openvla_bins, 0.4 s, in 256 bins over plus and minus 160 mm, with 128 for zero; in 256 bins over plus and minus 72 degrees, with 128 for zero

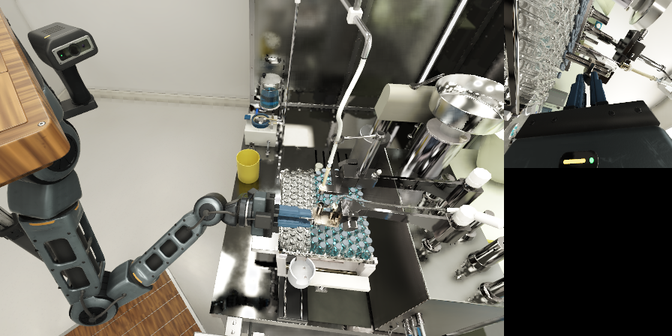R 124 117 624, 99 8 -9, 6 -97 -25, 13. Camera 1686, 0 -65 -76

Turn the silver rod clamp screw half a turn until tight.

120 127 130 124 127 128 137
